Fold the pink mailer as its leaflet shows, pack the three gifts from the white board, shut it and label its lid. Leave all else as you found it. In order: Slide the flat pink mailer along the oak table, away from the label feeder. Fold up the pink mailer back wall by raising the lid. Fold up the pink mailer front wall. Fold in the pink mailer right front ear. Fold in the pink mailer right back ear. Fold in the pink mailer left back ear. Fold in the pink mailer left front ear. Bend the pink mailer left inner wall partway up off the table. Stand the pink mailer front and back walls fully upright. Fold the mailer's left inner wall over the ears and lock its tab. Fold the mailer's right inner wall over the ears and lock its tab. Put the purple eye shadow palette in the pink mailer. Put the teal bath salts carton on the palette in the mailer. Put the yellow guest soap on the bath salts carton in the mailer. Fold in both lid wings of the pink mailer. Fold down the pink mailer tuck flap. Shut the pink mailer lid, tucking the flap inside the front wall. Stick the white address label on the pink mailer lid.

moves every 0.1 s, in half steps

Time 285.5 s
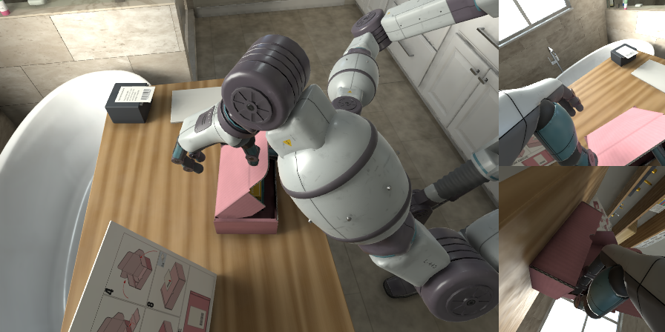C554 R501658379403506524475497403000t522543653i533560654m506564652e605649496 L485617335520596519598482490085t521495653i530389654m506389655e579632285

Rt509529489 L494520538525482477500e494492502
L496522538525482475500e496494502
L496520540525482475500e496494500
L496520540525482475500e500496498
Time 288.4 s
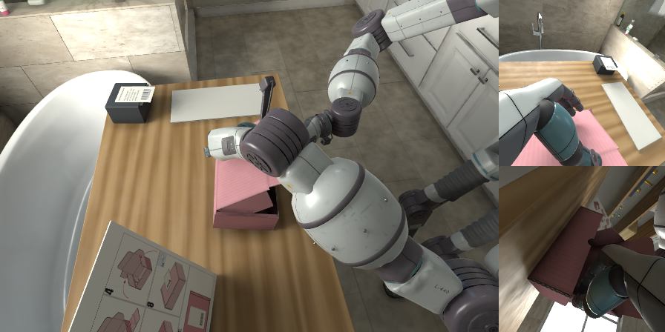C554 R501659379403506524475497403000t526543653i526561653m506560650e605649496 L493638365525570567595469497089t527499653i530389654m506389655e592646277

Rt502528489i503482492m500498499 Lt489495500
Lt489494500
Rt500528489 Lt488493500
Lt488492500
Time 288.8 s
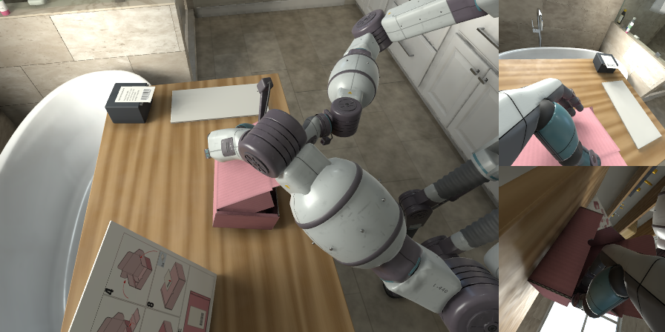C554 R501658379403506524475497403000t526544653i527561654m506561650e605650496 L493639365526570566595468497089t524499653i530389654m506389655e592646277

hold
Lt489491499
Rt498528489
Lt490492499
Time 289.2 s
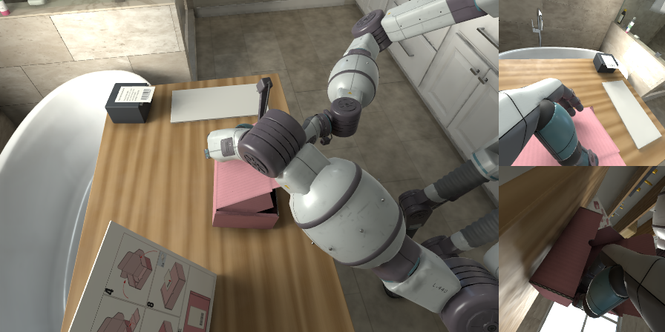C554 R501659379403506524475496403000t526544653i527561654m506561650e605650496 L493639365526570566595468497086t521496653i530389654m506389655e592646277

hold
hold
Rt497528489i501481491 L498508504500498494500
L496504506501496486500t492495500i500499501m500499500
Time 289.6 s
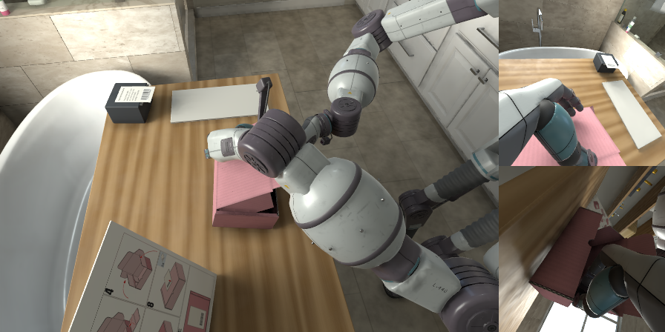C554 R501658379403506524475496403000t526544653i528561654m506561650e605650496 L493639365527569567594466497084t520494653i530389654m506389655e592645277

L493500510499496480500t492499500i500495500m500495500
Rt495528489i498483492m501498500 L493500512499494480500t496498500i500499500m500499500
L493496514499494480500t498504500i500497500m500497500
Rt494528488i497485492 L493496510499494480500t501505500i500499500m500499500
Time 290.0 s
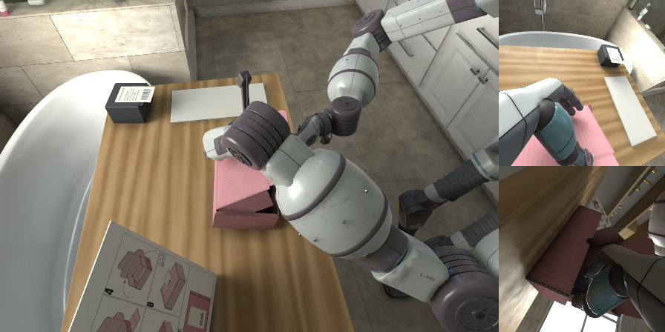C554 R501658380403506524475496403000t527543654i535560654m506561651e605649496 L491638368535565568588452501084t514491653i530387655m505387655e587642281

Ri494489494m500497498 L493496510499494480500t502510500i500496500m500496500
Rt494529488i493492496 L493500512499496480500t503507500i500500499m500499500
L491502512499498480500t504510500i500497500m500496500e477476517
Rt496525490i496488495 L489504511499500478500t504507499e474466507
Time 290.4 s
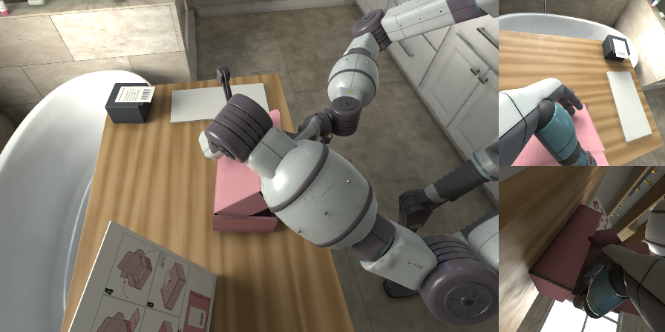C554 R501658380403506524475496403000t522544653i531561654m506564652e605649496 L490638370542559569580440503096t517501653i530384654m505384655e582638285

Rt497518494i498490496m500496499 L489504511501500478500t504508499i500494500m500494499e472456498
Ri499489495m500496498 L489506509501500478500t502501500i500497500m500497500e474456499
L489504509501498478500t501503501i500495500m500495500e476460507
Rt500519493 L491506510499498478500t501505500i500495500m500493500e477466511
